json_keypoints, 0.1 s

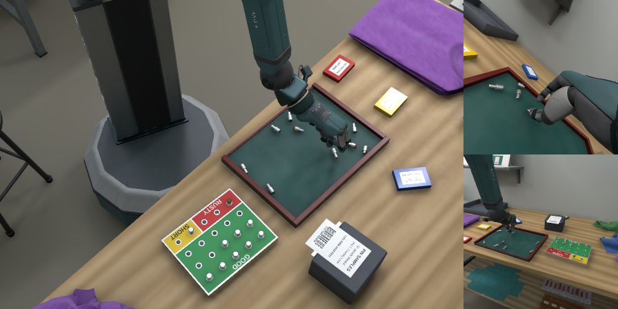R 591 343 43, 23 20 -95, 85 44 29, 9, tips 15 29 124, 16 63 125, 6 43 73. Camera 1164 -145 1133, -50 19 -84, 38 93 -1
{"arm": {"points": [564.2, 319.6, 157.3, 578.7, 336.8, 38.5, 603.8, 349.7, 47.1], "thumb": [15.4, 28.7, 123.7], "index": [15.7, 63.3, 124.8], "middle": [6.5, 43.2, 73.1]}}

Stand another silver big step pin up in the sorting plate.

{"arm": {"points": [541.6, 343.9, 152.7, 579.0, 334.0, 38.2, 597.6, 355.6, 46.2], "thumb": [15.2, 28.6, 123.6], "index": [15.6, 62.8, 124.7], "middle": [6.6, 43.2, 72.9]}}
